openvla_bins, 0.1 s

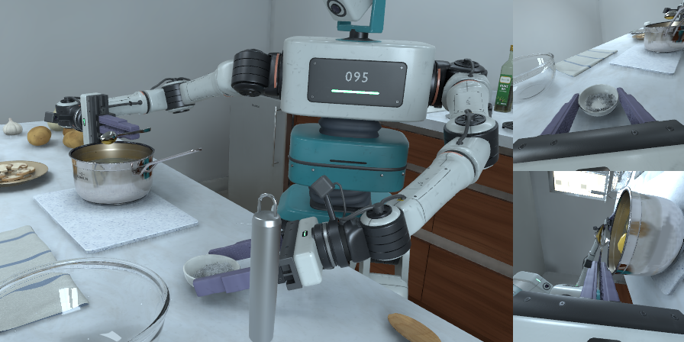R -277 -87 1107, 76 23 -60, -4 95 31, 6. L -67 148 741, -94 25 22, 15 -29 95, 82. Camera 1294, 4 -95 -30

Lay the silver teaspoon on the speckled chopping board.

128 128 128 128 128 128 0 128 128 128 128 128 128 151
